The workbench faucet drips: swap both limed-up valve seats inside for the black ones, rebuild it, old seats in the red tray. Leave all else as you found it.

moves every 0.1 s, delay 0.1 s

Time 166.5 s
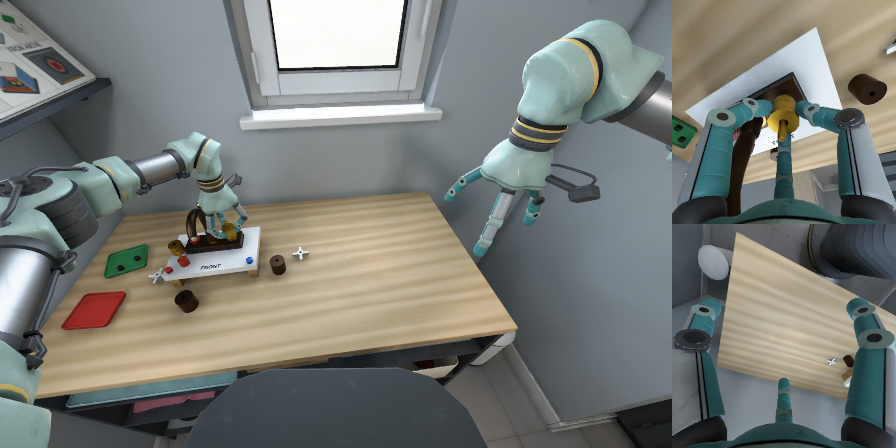C544 R572577333500600500400500498142t500418647i571541647m429541647e625537292 L423626376496600499594504533031t500523646i521488646m480489646e402556310

L500498499498549500500t500502500i501499500m498499500
L500498499498565500500t500500501i499500500m501500500
L500498499498553500500t500496499i494503498m506503498
L500499498499528500500t500491497i489506496m512506496
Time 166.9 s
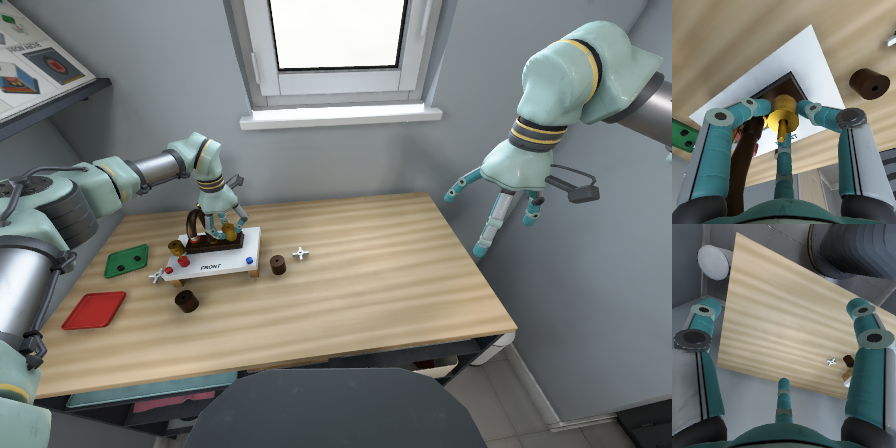C544 R572577333500600500400500498142t500418647i571541647m429541647e625537292 L423626376495600500600504493034t500525646i522488646m479488646e402554310

L500499498500491500500t500488495i485508493m516509493
L500498498502460500500t500490496i487507494m513507494
L500498499503438500500t500495498i492504497m508505497
L500498498503435500500t500497499i495503498m506503498
